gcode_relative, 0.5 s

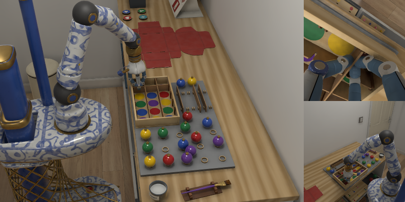R 372 205 58, 8 -6 -99, -1 100 -6, 1, tips 0 -10 147, 6 5 146, -6 5 147. Base. Camera 254 -1313 1191, 9 77 -63, 99 -12 0

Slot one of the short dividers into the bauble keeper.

G91 G1 X0.0 Y0.0 Z0.0 A0.0 B0.0 C0.0 S12.8
M100 (thumb) 0.0 -10.6 2.0
M100 (index) 10.3 6.8 2.4
M100 (middle) -9.6 6.1 3.2
